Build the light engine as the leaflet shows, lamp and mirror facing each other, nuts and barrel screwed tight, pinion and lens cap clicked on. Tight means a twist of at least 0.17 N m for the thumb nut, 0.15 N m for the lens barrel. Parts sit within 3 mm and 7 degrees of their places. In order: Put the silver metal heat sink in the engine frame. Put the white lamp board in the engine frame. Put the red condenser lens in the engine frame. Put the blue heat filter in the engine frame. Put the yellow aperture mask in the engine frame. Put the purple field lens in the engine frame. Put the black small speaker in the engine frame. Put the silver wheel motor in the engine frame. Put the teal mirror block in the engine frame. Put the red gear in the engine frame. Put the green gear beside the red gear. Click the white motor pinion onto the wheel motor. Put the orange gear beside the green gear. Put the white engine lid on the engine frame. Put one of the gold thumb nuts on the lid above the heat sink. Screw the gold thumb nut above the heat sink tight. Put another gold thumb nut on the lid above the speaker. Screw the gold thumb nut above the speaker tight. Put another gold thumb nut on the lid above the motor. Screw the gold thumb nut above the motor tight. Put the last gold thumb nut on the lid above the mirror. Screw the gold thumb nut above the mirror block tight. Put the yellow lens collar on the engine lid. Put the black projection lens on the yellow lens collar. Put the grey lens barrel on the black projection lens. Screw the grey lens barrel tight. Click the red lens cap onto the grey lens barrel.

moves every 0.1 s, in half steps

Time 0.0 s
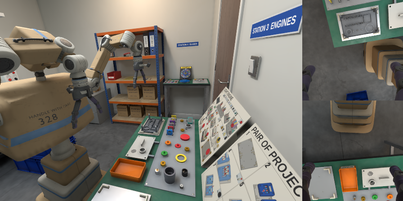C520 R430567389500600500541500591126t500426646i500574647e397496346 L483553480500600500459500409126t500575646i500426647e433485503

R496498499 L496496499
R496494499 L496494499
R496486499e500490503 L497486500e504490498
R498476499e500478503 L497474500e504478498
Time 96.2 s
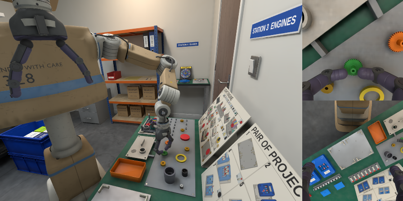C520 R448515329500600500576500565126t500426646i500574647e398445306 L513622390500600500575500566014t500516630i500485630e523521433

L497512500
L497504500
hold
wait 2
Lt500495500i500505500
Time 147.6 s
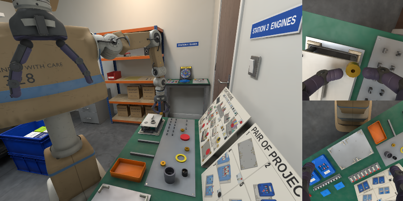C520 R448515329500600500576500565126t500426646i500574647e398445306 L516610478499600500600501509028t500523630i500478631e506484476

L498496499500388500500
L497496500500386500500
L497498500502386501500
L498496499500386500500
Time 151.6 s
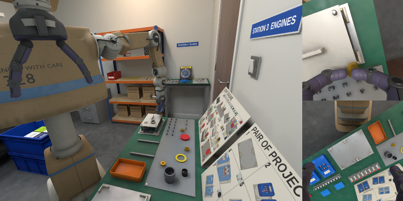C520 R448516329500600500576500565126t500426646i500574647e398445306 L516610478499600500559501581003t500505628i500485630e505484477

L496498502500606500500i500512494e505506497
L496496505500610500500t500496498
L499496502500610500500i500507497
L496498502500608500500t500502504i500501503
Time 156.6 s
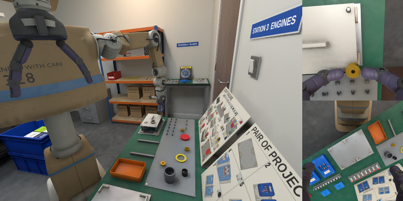C520 R448515329500600500576500565126t500426646i500574647e398445306 L516610478499600500521500598026t500521630i500479631e504485477

L498498499500392500500
L498498499500390500500
L499496502500392500500e489504509
L499496502501394498500
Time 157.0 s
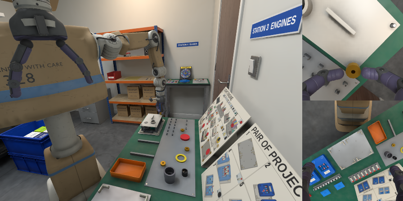C520 R448516329500600500576500565126t500426646i500574647e398445306 L516611478499600500447500585026t500521630i500479631e503485478

L497496500501390498500
L497496500500394500500
L499496502500394500500
L499498502500392500500
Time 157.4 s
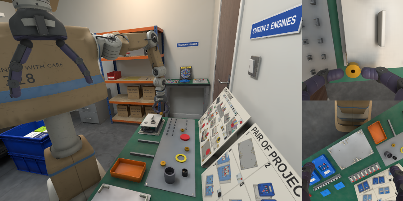C520 R448515329500600500576500565126t500426646i500574647e398445306 L516610478500600500405500532026t500521630i500479631e501485480

L497498500500392500500
L497496500500392500500e489508509
L496496502500420500500
L497496500501460498500
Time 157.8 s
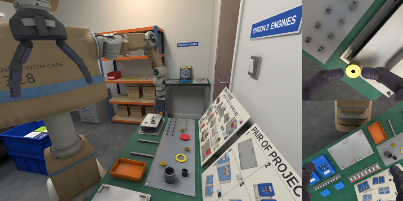C520 R448515329500600500576500565126t500426646i500574647e398445306 L516611478499600500412499453026t500521630i500479631e499486482

hold
L498496499500500500500
hold
Li500501500
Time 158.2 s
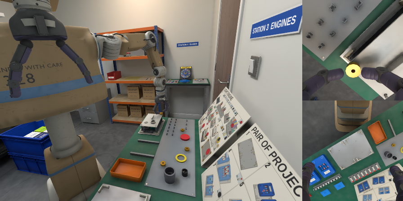C520 R448516329500600500576500565126t500426646i500574647e398445306 L516610478499600500414500449026t500521630i500479631e499486482

L497498500t500496500i500505500
L497498500500502500500
L497496500500504500500t500496500i500505500
L499496502500504500500t500502500i500505500
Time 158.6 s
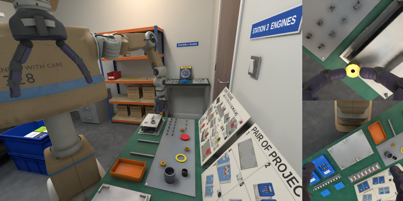C520 R448515329500600500576500565126t500426646i500574647e398445306 L516610478499600500413500450019t500519631i500483631e499486482

L499498502500528500500t500499498i500503498
L497498500500566500500t500497498i500504497
L497498497500596500500t500495498i500505497
L497498497500606500500t500495498
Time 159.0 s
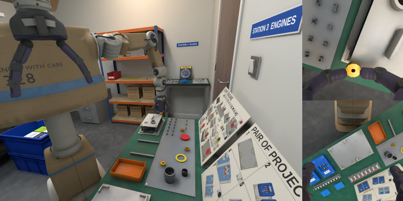C520 R448515329500600500576500565126t500426646i500574647e398445306 L516611478499600501400499498019t500519630i500484630e501486480

L497498497498606499500t500495498i500507497
L497498497499608502500i500508497
L496498499499608502500t500494497i500509496
L496498499500610500500i500510496
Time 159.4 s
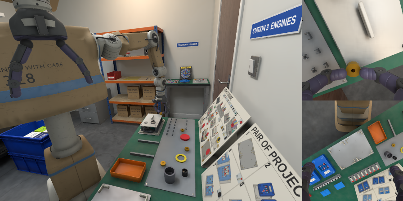C520 R448516329500600500576500565126t500426646i500574647e398445306 L516611478499600500427499569018t500519630i500483630e503485479

L496498499500610500500e503500497
L494498500500610500500t500492496i500512494
L494498500500608500500
L494498500500608500500
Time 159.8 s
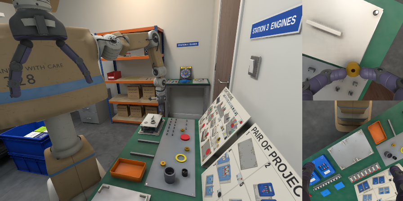C520 R448515329500600500576500565126t500426646i500574647e398445307 L516611478500600500498500600018t500519630i500484630e504485478

L494498500500608500500
L493498502500606500500
L495498503500606500500
L495498503500610500500
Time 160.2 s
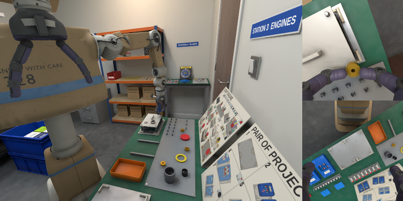C520 R448515329500600500576500565126t500426646i500574647e398445307 L516611478499600500568500573018t500519630i500484631e505484476

L495498503500608500500
L495498503500608500500
L496498505502606501500
L496498505500610500500e504506498
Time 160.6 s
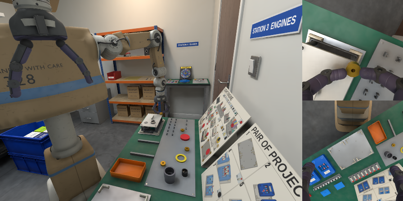C520 R448515329500600500576500565126t500426646i500574647e398445307 L516611478499600500600501503018t500519630i500484631e507484475

L496498505500608500500
L496498505500608500500
L496498505500610500500
L499498504500608500500
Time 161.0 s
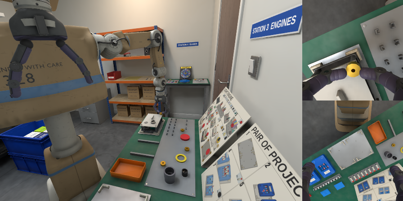C520 R448516329500600500576500565126t500426646i500574647e398445306 L516611478499600500573501432018t500519630i500484631e507484474

L499498504500608500500
L497498503500608500500
L499498502498610499500
L499498502500610500500
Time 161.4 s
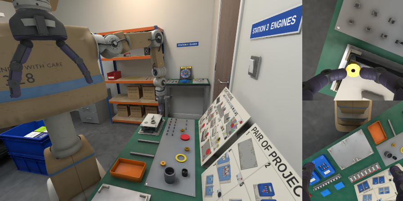C520 R448515329500600500576500565126t500426646i500574647e398445306 L516611478499600500504500400018t500519630i500484631e509484473

L499498502500608500500
L500498500500610500500e500504500
L500498500500582500500
L499498502498540499500
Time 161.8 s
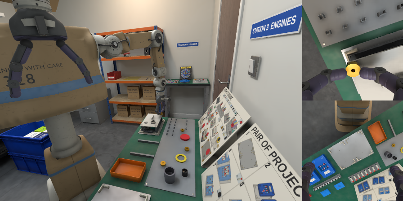C520 R448515329500600500576500565126t500426646i500574647e398445306 L516611479499600501443500418018t500519630i500484631e509484473

hold
hold
hold
Lt500496498i500506497
L498498499500490500500t500501500i500500501
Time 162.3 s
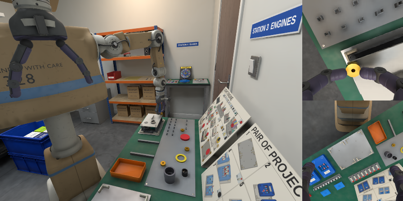C520 R448516329500600500576500565126t500426646i500574647e398445306 L516611479500600500442500418018t500519630i500484631e509484473

L497498500500456500500t500503500i500498500
L497498500500418500500t500504500i500496500
L496498499500396500500
L496498499500394500500t500501500i500497500
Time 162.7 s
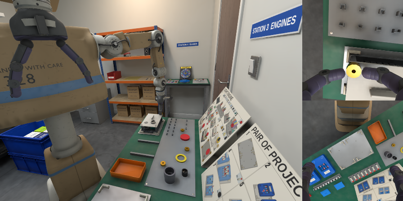C520 R448515329500600500576500565126t500426646i500574647e398445306 L516611479499600500497500400025t500523630i500480631e508484473

L496496499501392498500t500499500
L496496499503392500500
L497496500500390500500
L497498500500392500500
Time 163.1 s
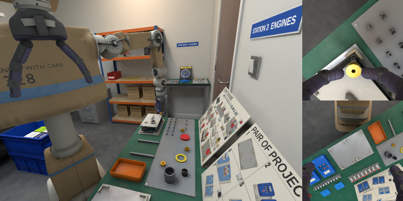C520 R448515329500600500576500565126t500426646i500574647e398445306 L516611479499600500568501427025t500522630i500479631e508484474

L497498500500392500500e492506509
L496498499501392498500
L496496499501394498500
L496496499500392500500
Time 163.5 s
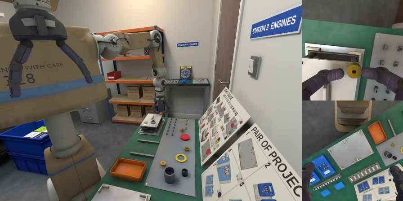C520 R448515329500600500576500565126t500426646i500574647e398445306 L515611478499600500600501496025t500522630i500479631e507485475

L498496499500392500500
L500496500500392500500
L498496499500392500500
L497498500502392501500
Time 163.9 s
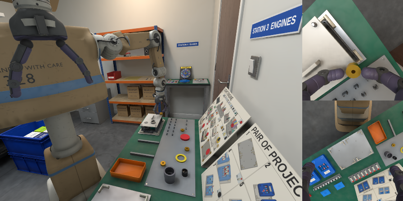C520 R448515329500600500576500565126t500426646i500574647e398445306 L516611478499600500574501568025t500522630i500479631e506485476

L498498499500392500500
L498496499501392498500
L497496500501392498500e489502509
L497498500500392500500
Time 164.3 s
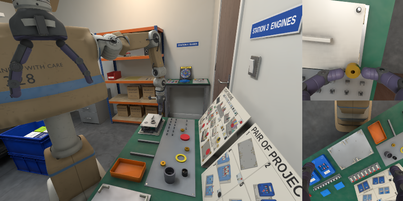C520 R448516329500600500576500565126t500426646i500574647e398445306 L516611478500600500504500600025t500522630i500479631e505485477

L500498500500392500500
L499496502500394500500
L500496500500394500500
L497496500500392500500
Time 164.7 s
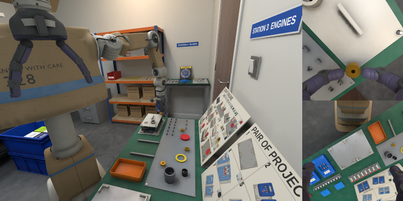C520 R448515329500600500576500565126t500426646i500574647e398445307 L516611478499600500433499574025t500522630i500479631e503485478

L499496502501390498500
L499496502501392498500
L497498500500392500500
L496498502500392500500e488506511
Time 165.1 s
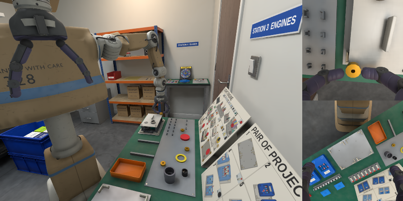C520 R448515329500600500576500565126t500426646i500574647e398445307 L516611478499600500400499505025t500522630i500479631e502486479

L497496500501392498500
L497496500501400498500
L497498500500436500500
hold
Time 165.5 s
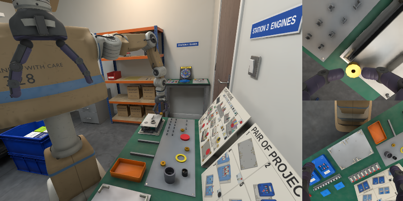C520 R448516329500600500576500565126t500426646i500574647e398445306 L516611478499600501413500451025t500522630i500479631e500487481

L497496500
hold
Lt500495500i500505500
hold
L497498500500502500500t500495500i500505500
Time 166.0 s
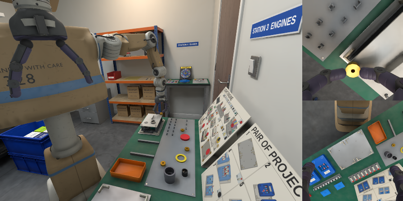C520 R448515329500600500576500565126t500426646i500574647e398445306 L516611478499600500414500450019t500518630i500483631e500487481

Lt500502500i500505500
L499498502500510500500t500500499i500503499
L497498500500544500500t500498498i500505497
L497498497500580500500
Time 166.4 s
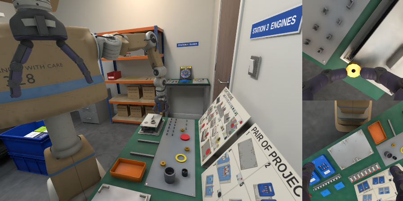C520 R448516329500600500576500565126t500426646i500574647e398445307 L516611479499600501405500469018t500519630i500484631e500486481

L497498497500598500500t500495498i500506497
L497496497498608499500i500507497
L497496497497610500500t500495498i500508496
L496498499499608502500t500494498i500509496
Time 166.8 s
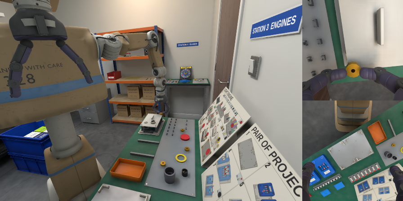C520 R448515329500600500576500565126t500426646i500574647e398445306 L516611478499600500410499544018t500519630i500484631e502486479

L496498499500606500500t500494497i500510495
L496498499500608500500
L496498499500610500500t500493497i500512494e505504497
L494498500500608500500
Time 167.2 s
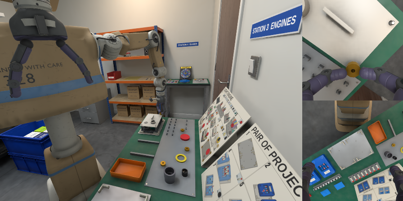C520 R448515329500600500576500565126t500426646i500574647e398445306 L516611478499600500467500594018t500518630i500484631e504485478

L494498500500606500500t500492496i500514493
L494498500500610500500
L494498500500610500500
L493498502500608500500
